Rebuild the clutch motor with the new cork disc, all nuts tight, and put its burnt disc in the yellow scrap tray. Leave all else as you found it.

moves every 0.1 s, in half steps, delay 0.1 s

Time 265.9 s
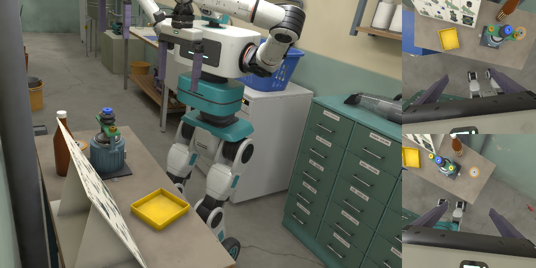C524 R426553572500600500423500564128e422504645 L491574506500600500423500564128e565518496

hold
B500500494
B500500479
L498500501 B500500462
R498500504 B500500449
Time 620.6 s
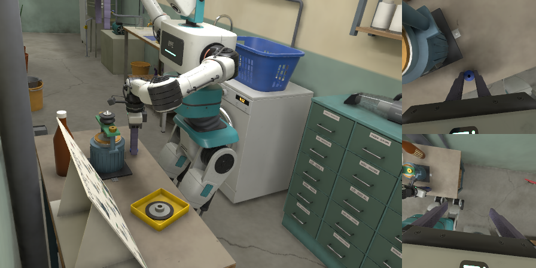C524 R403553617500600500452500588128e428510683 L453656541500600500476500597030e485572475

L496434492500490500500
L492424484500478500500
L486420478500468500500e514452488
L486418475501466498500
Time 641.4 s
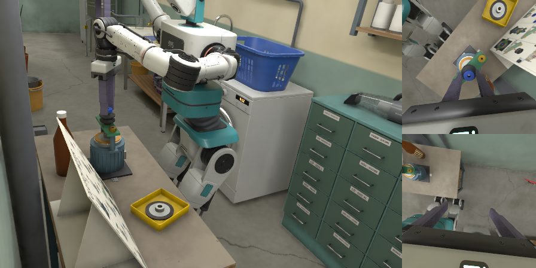C524 R403553617500600500452500588128e428510683 L435605511500600500506500400041e496553469

L500500500500390500500
L500500500500390500500e502488501
L500500500500390500500
L500500500500390500500
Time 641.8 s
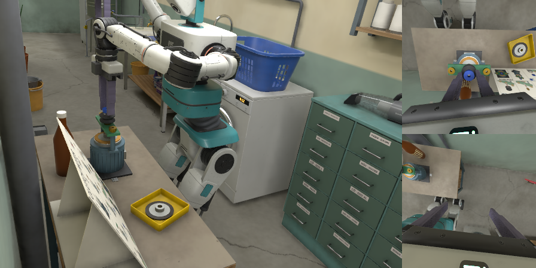C524 R403553617500600500452500588128e428510683 L435605511500600500571500430041e496551469

L500500500500392500500
L500500500500392500500e502486501
L500500500498390499500
L500500500498390499500
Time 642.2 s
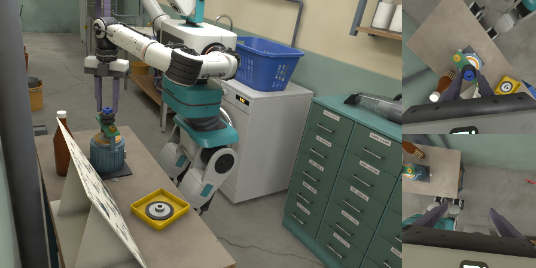C524 R403553617500600500452500588128e428510683 L435605511500600500599500516041e497549469

L500500500500390500500
L500500500500390500500e504486501
L500500500500392500500
L499498502500392500500
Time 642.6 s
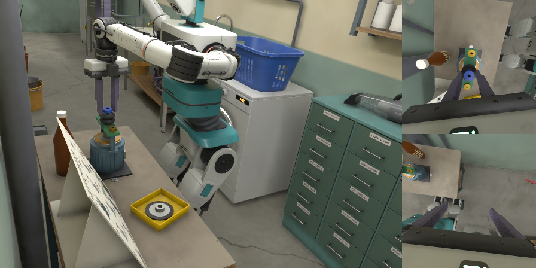C524 R403553617500600500452500588128e428510683 L435605511500600500563500578041e497547469

L500500500500390500500
L500500500500390500500e504486501
L500500500500390500500
L500500500500390500500
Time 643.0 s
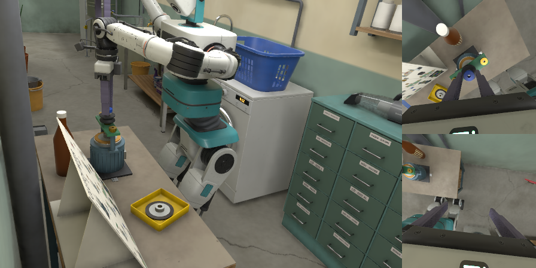C524 R403553617500600500452500588128e428510683 L435605511500600500485500599041e497545469

L500502500500392500500
L500500500500392500500e504486501
L500498500500390500500
L500500500500390500500
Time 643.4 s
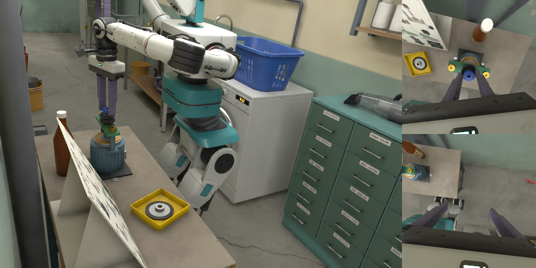C524 R403553616500600500452500588128e428510683 L435605511500600500417500556041e498543470

L502500501500390500500e506486502
L500500500500390500500
L500500500500398500460
L500500500500426500500
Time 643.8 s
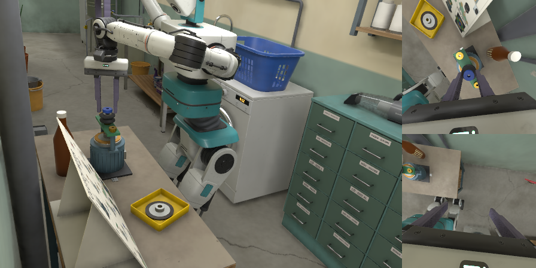C524 R403553617500600500452500588128e428510683 L435605511500600500405500467041e498540470

L500500500500458500500
L500500500500482500500
hold
hold
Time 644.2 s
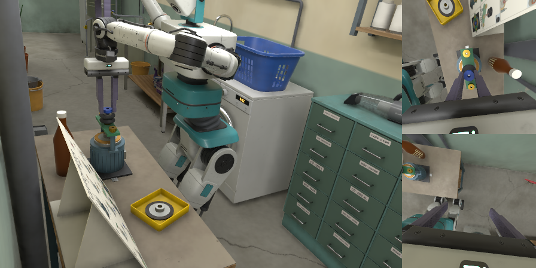C524 R403553617500600500452500588128e428510683 L435605511500600500414500449030e498539470

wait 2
L500500500500546500500e501500498
L500500500500592500500
L500500500500606500500
L500500500502608501500e500512497
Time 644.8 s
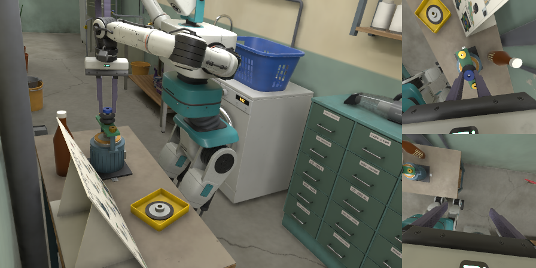C524 R403553617500600500452500588128e428510683 L435605511500600500400500491030e498541470

L500500500502610501500
L500500500500610500500
L500500500500610500500e498510499
L500500500502610501500
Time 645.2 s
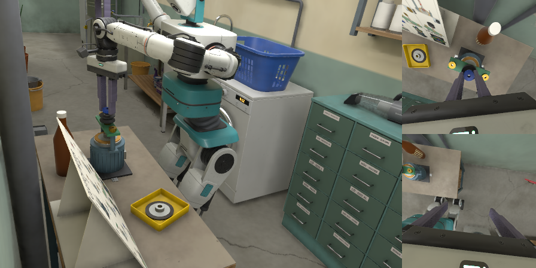C524 R403553617500600500452500588128e428510683 L435605511500600500427500568030e498543470

L500500500500608500500
L500500500500608500500e498508499
L500500500503610500500
L500500500501610498500
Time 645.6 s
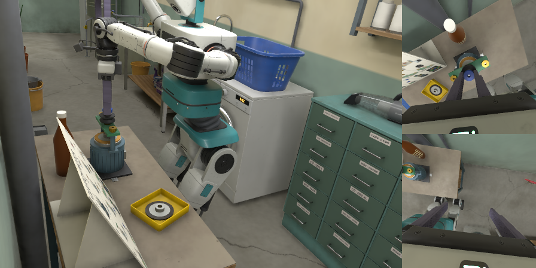C524 R403553617500600500452500588128e428510683 L435605511500600500490500600030e497545469

L500500500501610498500e498508499
L500500500501610498500
L500500500501608498500
L500500500501608498500
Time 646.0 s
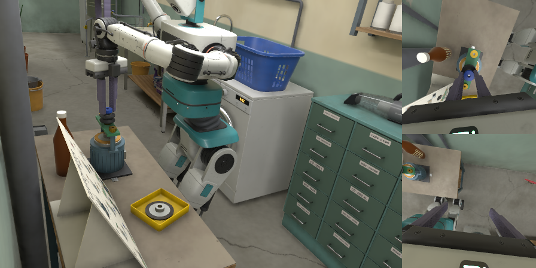C524 R403553617500600500452500588128e428510683 L435605511500600500568501574030e497547469

L500500500501610498500e497504500
L500500500501610498500
L500500500501610498500
L500500500498610499500
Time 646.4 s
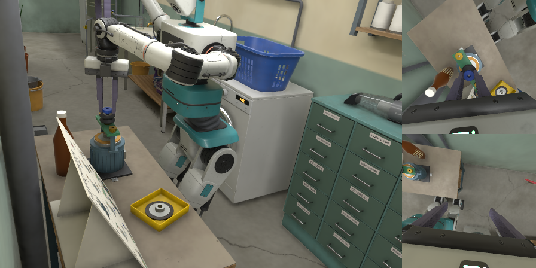C524 R403553617500600500452500588128e428510683 L435605511499600500599501489030e497550469

L500500500498610499500e497504500
L500500500498610499500
L500500500500608500500
L500500500498608499500
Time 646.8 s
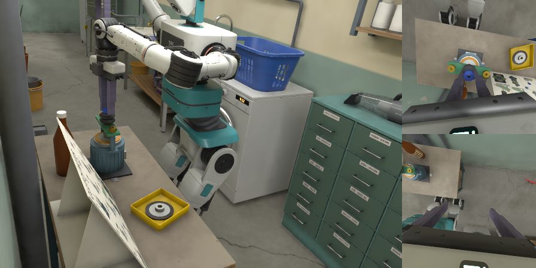C524 R403553617500600500452500588128e428510683 L435605511500600500567501426030e496551469

L500500500498610499500e496500502
L500500500500604500510
L500500500500576500500
L500500500498542499500
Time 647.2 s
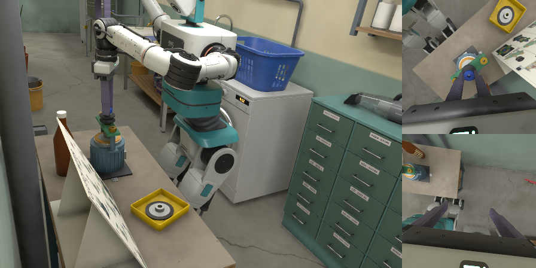C524 R403553617500600500452500588128e428510683 L435605511500600501485501401030e496553469

L500500500500518500500
hold
hold
hold
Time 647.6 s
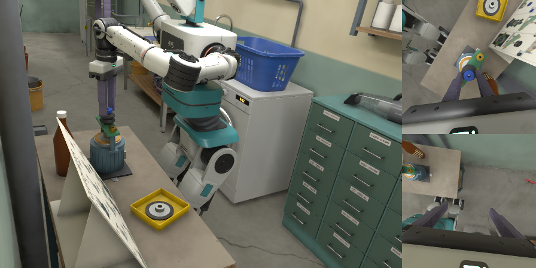C524 R403553617500600500452500588128e428510683 L435605511500600501472501404040e496554469

hold
L500500500498454499500
L500500500498408499500
L500500500500392500500e502486501
L500500500500392500500
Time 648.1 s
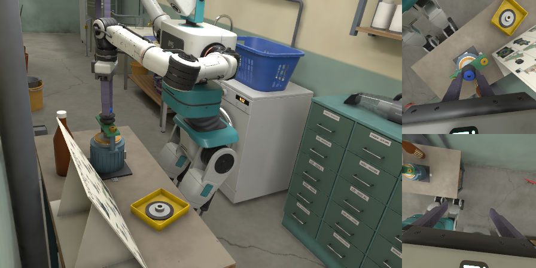C524 R403553617500600500452500588128e428510683 L435605511500600500527500404040e496552469

L500500500499392502500
L500500500500390500500
L500500500500390500500e502488501
L500500500500390500500
